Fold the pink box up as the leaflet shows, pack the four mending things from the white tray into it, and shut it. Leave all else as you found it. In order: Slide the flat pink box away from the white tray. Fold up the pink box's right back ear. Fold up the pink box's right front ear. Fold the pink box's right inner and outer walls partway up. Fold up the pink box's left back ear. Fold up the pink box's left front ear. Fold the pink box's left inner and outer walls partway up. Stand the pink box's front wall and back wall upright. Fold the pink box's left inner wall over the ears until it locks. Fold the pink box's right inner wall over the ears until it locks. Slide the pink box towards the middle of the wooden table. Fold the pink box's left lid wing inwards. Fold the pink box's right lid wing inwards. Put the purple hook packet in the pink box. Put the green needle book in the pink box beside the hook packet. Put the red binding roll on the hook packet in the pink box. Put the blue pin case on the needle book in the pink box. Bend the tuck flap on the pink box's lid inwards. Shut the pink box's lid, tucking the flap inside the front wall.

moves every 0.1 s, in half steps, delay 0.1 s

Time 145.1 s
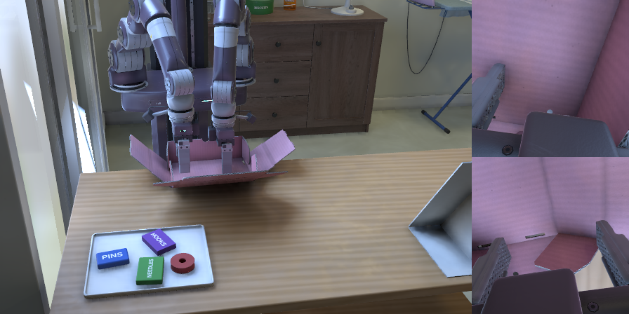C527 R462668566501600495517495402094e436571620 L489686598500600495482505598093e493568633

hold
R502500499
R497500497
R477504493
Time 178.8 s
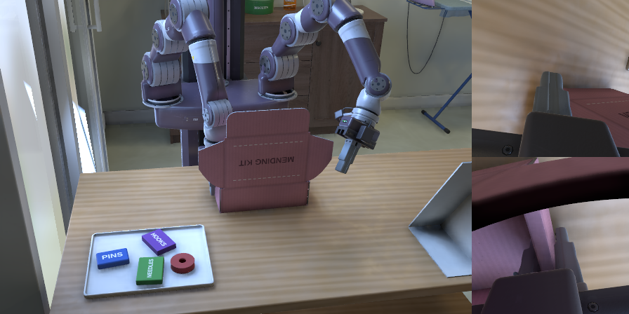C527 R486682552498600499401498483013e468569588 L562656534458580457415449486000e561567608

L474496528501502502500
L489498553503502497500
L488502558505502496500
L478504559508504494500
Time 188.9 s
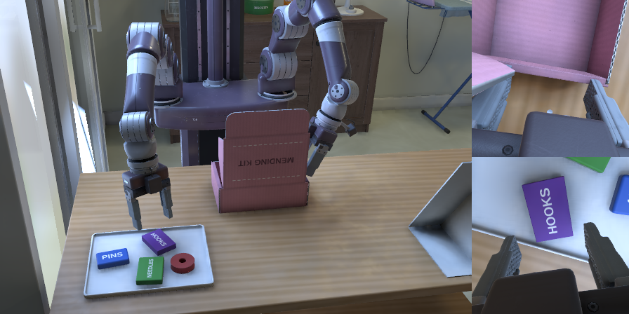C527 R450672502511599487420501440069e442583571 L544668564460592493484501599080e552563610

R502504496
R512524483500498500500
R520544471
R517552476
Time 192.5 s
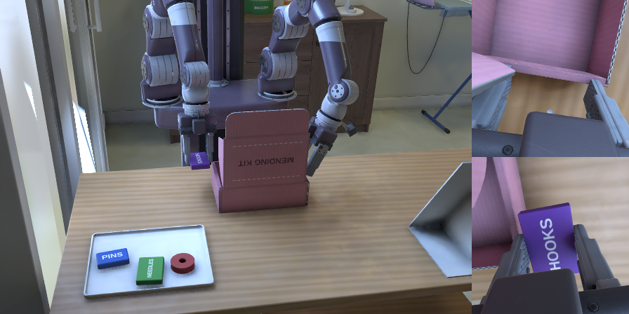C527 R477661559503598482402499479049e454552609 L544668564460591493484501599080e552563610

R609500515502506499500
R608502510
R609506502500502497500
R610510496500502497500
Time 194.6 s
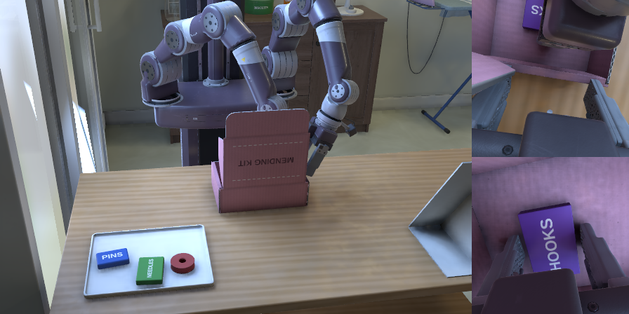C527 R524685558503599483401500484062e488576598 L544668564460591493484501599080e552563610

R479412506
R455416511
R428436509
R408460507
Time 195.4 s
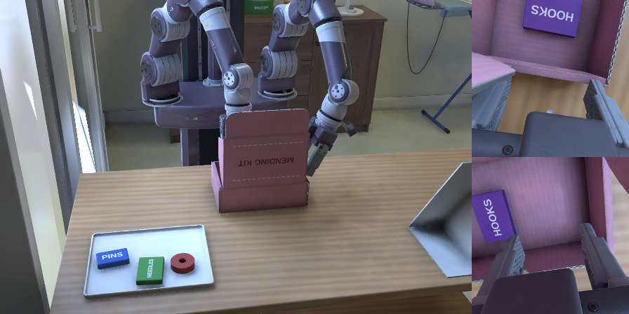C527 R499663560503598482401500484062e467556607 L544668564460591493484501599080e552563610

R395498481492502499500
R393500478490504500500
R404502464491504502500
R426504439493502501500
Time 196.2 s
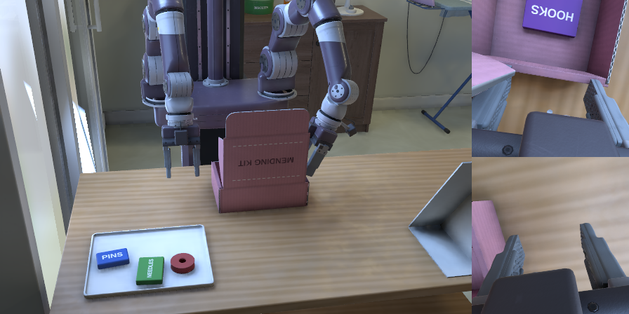C527 R464664540504596471401500488062e451555599 L544668564460591493484501599080e552563610

R479512394494502499500
R480512395494504499500
R479512394493504501500
R479512394493502501500
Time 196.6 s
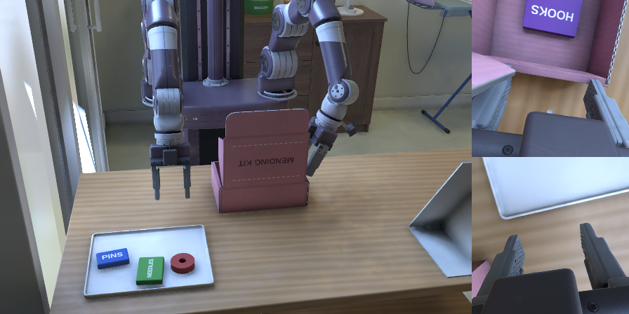C527 R459667518504595468401500490062e449565586 L544668564460591493484501599080e552563610

R479512394493502501500
R479512394494502499500
R480512395494502499500
R480512393492502499500
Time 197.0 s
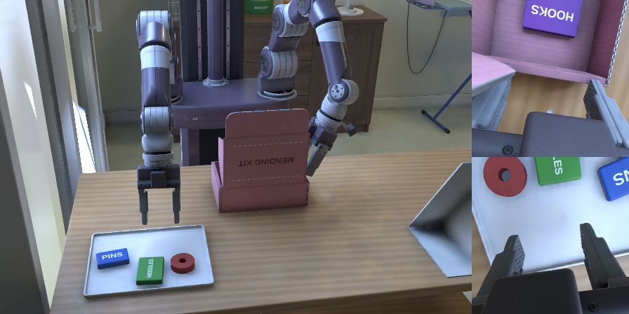C527 R455670495503594465400500491062e447579574 L544668564460591493484501599080e552563610

R485508417
R491504461
hold
hold
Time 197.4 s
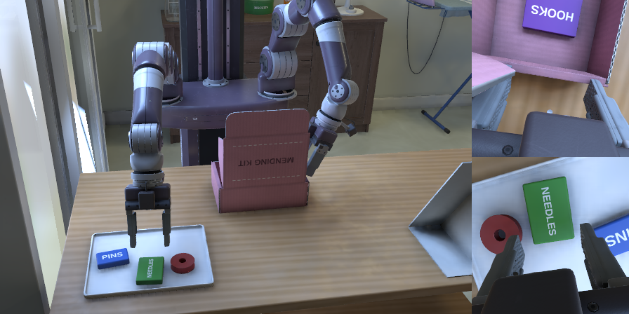C527 R451672479503593462400500492062e445594565 L544668564460591493484501599080e552563611

hold
R502500499
R502502496
R502516480500502500500
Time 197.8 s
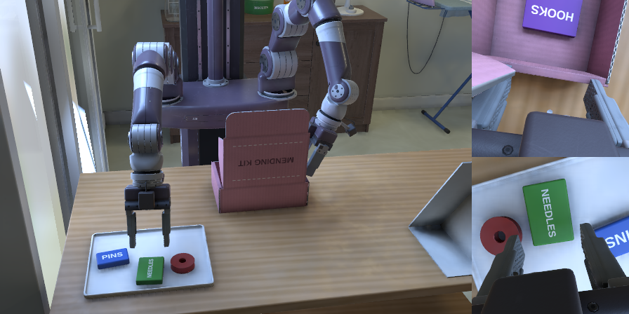C527 R452672479503592461400500492062e445594565 L544668564460591493484501599080e552563610

R504532463
R504540466
R502538478
R500532487
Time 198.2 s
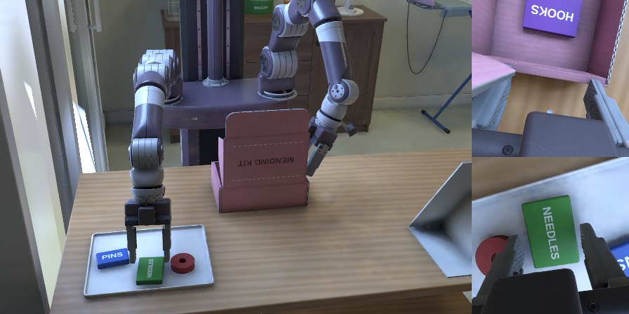C527 R452679473503592462400500493062e446607562 L544668564460591493484501599080e552563610

R501526492
R499514496
R502504499
R500500500
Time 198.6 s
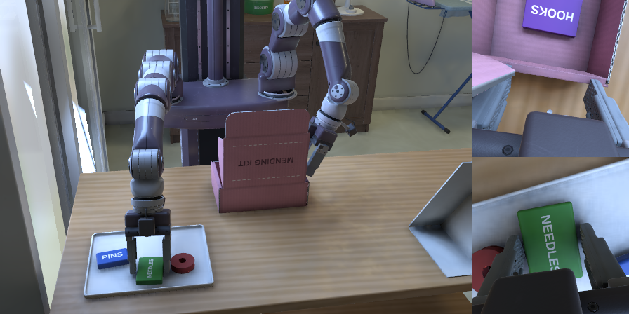C527 R452683471503592462400500493062e446615561 L544668564460591493484501599080e552563610

R500500500498502501497
hold
R501498502500500500497
hold
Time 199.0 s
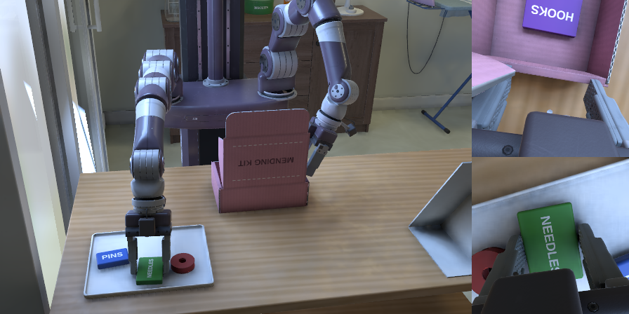C527 R452683471502592461400500494056e446615561 L544668564460591493484501599080e552563610

R500498500500500500497
hold
hold
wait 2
R500500503
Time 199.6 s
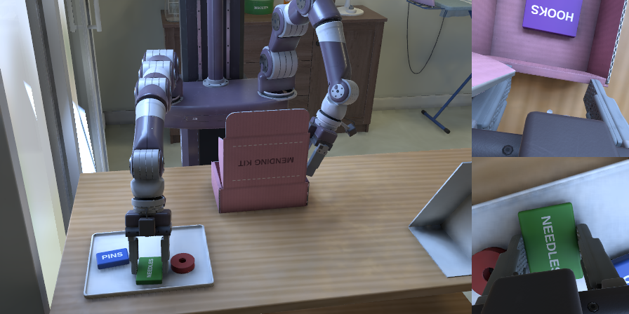C527 R452683471502592461400500494055e446615561 L544668564460591493484501599080e552563610

R498500501
hold
hold
hold
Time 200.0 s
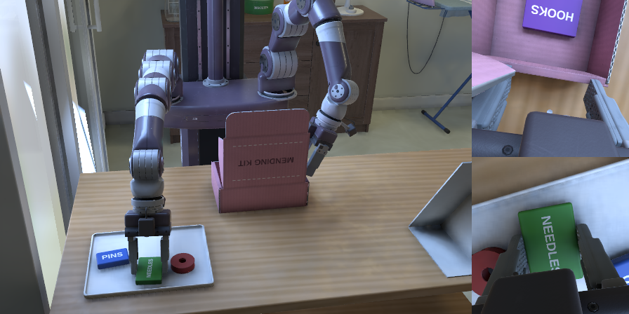C527 R452683471502592461400500494055e446615561 L544668564460591493484501599080e552563610

R500472513
R501446530
R506442559503498500500
R510458587506498501500
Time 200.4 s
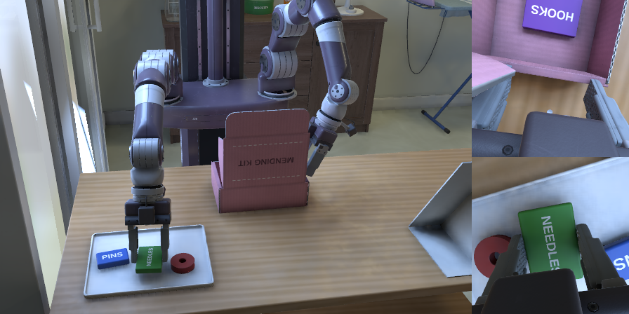C527 R452676475502592461400500494055e446605562 L544668564460591493484501599080e552563610

R516470603506498501500
R519478610508496501500
R519480610508496501500
R519480610508496501500
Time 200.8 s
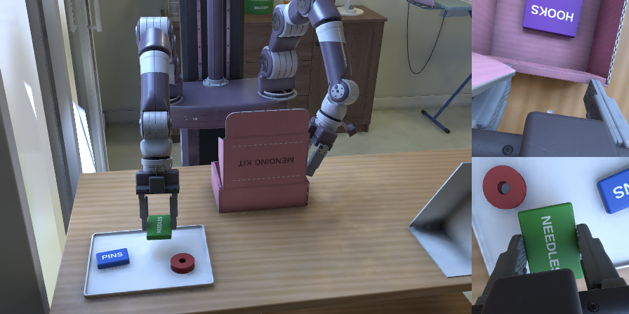C527 R455670497503593464400500491055e447580573 L544668564460591493484500599080e552563610

R519482610508496501500
R519482610508498501500
R520482607508498501500
R520482607508496501500
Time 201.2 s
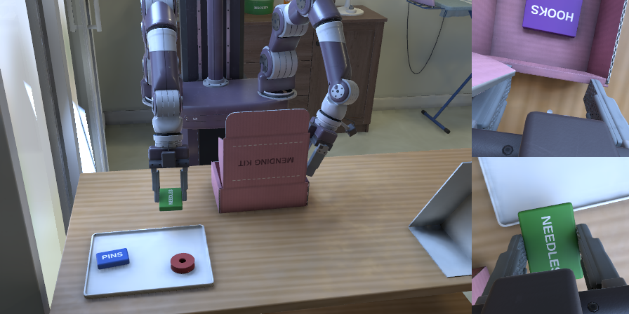C527 R459666520503595468401499489055e449565586 L544668564460591493484501599080e552563610

R519482610510496500500
R519480610510496500500e505452560 Le498508494
R524482606508498501500
R533484599506498501500
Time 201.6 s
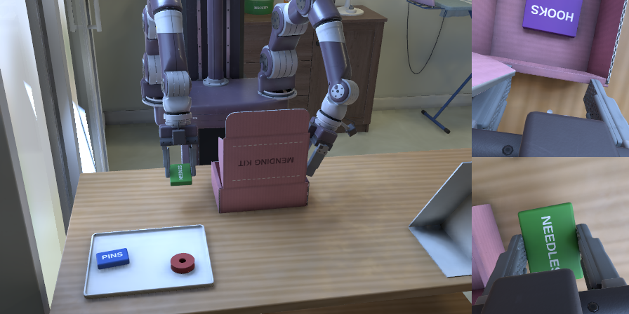C527 R464662544504596473401500486055e450555600 L544668564460591493484501599080e551564610

R560490575503496500500
R589494544
R607500524499498498500
R611504514496498498500
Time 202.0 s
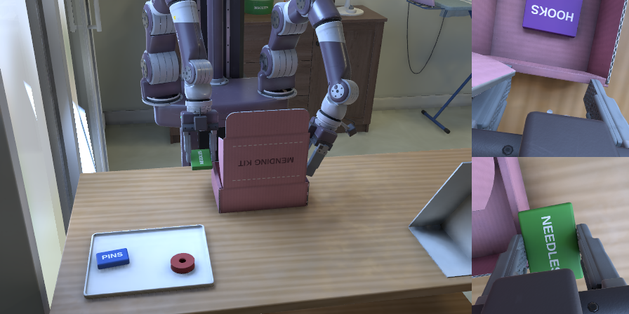C527 R478660558504596474401500485055e455550610 L544668564460591493484501599080e551564610

R610512496490498498500
R603526481488500497500
R574554474485500497500
R544578475486498496500
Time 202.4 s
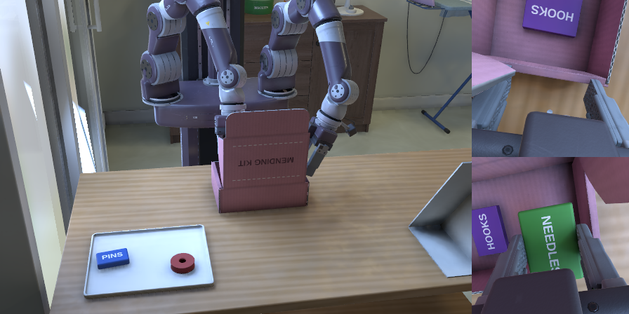C527 R500665557504594467401499484055e467555609 L544668564460591493484501599080e551564610

R520584484491498495500e535564470
R508574491
R502552496
R500528497
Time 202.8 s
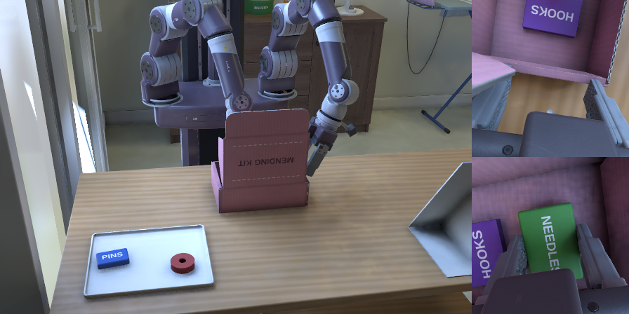C527 R504681554506592462401500484055e475568603 L544668564460591493484501599080e551564611

R502512499
hold
hold
hold
R499500498
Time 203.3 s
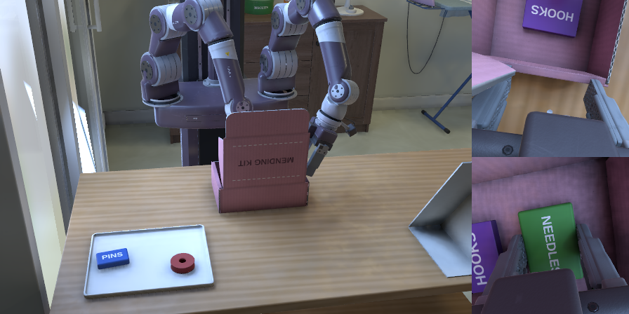C527 R504684554506592462401500484055e476572602 L544668564460591493484501599080e551564611

R499500498500500500513
hold
hold
hold
R500492500
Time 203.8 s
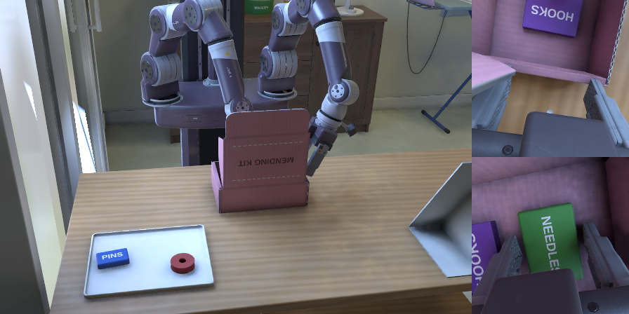C527 R504684554506592462401500484068e476572602 L544668564460591493484501599080e551564611

R500454503503500500500
R495416509507500502500
R478408520512500503500
R459420525518500503506
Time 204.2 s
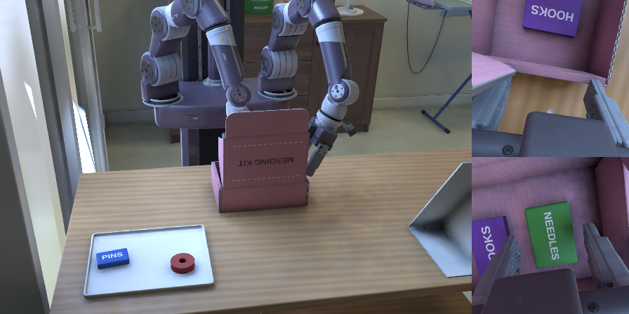C527 R503672555506593465401500484068e474564604 L544668564460591493484501599080e551564611

R431448522518500503500
R409476514514500502500
R396492499508500501500
R395500487
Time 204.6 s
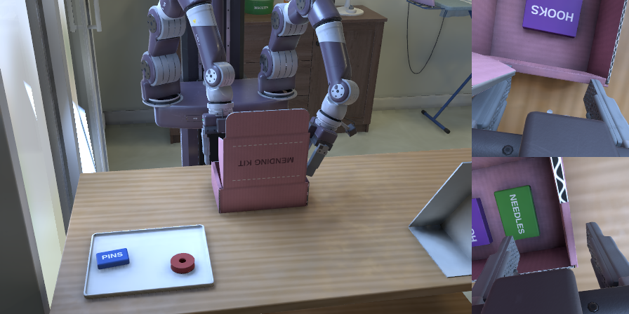C527 R488662559505597474401501483074e463553609 L544668564460591493484501599080e551564611

R398502475
R407504461
R442508434
R476512409498502501500
